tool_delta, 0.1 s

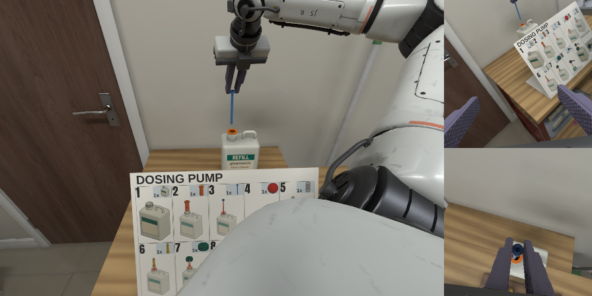R 32 205 610, -10 84 53, 98 0 19, 17. L -365 213 -1, 36 48 80, 84 21 -50, 128. Head -58 35. Camera 560, 0 58 82, 100 0 0

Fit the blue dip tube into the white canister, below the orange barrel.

R496505519501501498497 L500500500500500500500
